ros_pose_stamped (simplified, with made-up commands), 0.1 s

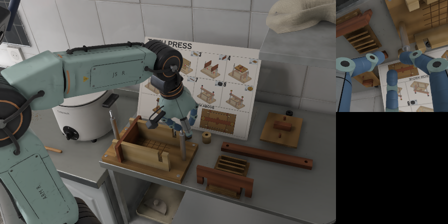R 342 -46 180, 26 -1 -97, 56 82 14, 26, tips 0 -21 147, 18 11 146, -18 11 146. Base. Camera -167 -479 774, 56 54 -63, 64 -76 -9
pose: {position: {x: 0.3416, y: -0.0458, z: 0.1803}, orientation: {x: 0.298, y: 0.946, z: 0.032, w: 0.125}}
gripper: {position: 0.0261}
thumb: {thumb_x: 0.0000, thumb_y: -0.0213, thumb_z: 0.1467}
index: {index_x: 0.0179, index_y: 0.0110, index_z: 0.1465}
middle: {middle_x: -0.0179, middle_y: 0.0106, middle_z: 0.1463}
base: {forward: 0.0000, left: 0.0000, turn_left: 0.000}

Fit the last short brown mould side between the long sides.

pose: {position: {x: 0.3506, y: -0.0759, z: 0.1682}, orientation: {x: 0.371, y: 0.922, z: 0.022, w: 0.107}}
gripper: {position: 0.0262}
thumb: {thumb_x: 0.0000, thumb_y: -0.0214, thumb_z: 0.1468}
index: {index_x: 0.0177, index_y: 0.0107, index_z: 0.1465}
middle: {middle_x: -0.0179, middle_y: 0.0107, middle_z: 0.1464}
base: {forward: -0.0001, left: 0.0002, turn_left: 0.000}
